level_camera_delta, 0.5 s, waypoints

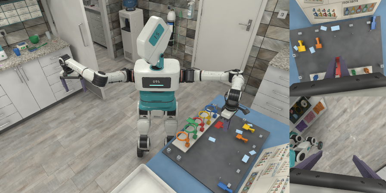R -557 845 1115, 0 100 0, -100 0 8, 128. L 457 915 761, 4 100 -5, -71 0 -71, 14. Base. Camera 1079, -3 64 77, 100 5 0

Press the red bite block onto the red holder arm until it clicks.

R499500500 L415485585501500500486 B500500500
